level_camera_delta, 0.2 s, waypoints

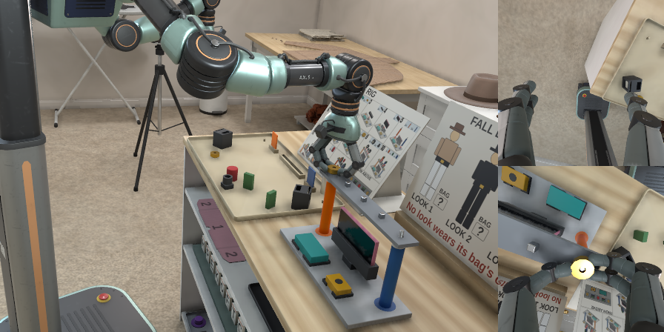R 231 475 1046, 0 100 0, -71 0 70, 18, tips 0 -18 128, 12 17 129, -12 16 129. L -122 426 1743, 0 100 0, 61 0 -80, 126, tips 0 75 145, 12 -74 147, -12 -74 147. Base. Camera 643, 3 41 91, 100 -8 0

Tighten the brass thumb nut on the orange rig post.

R500499499500556500485t500513492i500487494m500488494 L500500500 B500500500
